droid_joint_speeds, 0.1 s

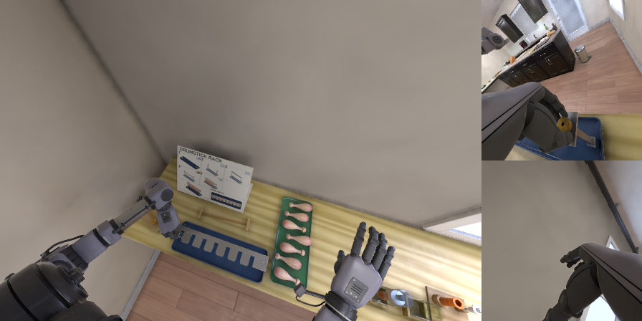R joints -25 3 138 164 14 -164, 447 -165 519, 89 -5 -45, 45 1 89, 96, tips 15 -12 123, 26 105 124, 5 106 125, -16 106 122, -40 102 103. L joints -19 38 102 67 -101 -122, 202 394 197, 0 0 -100, 64 77 0, 24, tips 14 -26 124, 22 -65 126, 5 -65 126, -12 -43 55, -28 -40 51. Torso joints 783. Base. Camera 218 38 1043, 45 30 -84, 55 -83 0

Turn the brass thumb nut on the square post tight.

[0.00, 0.00, 0.00, 0.00, 0.00, 0.00, 0.00, 0.000, 0.000, 0.000, 0.000, 0.000, 0.000, 0.000, 0.000, 0.000, 0.000, 0.000, 0.000, 0.000, 0.000, 0.000, -0.64, 0.67, 0.12, 0.94, 1.70, 1.29, 0.67, 0.000, 0.031, -0.001, 0.011, -0.045, 0.000, 0.000, -0.042, 0.001, -0.002, 0.003, 0.014, -0.004, 0.003, 0.013, 0.000, 0.000, 0.000, 0.00]
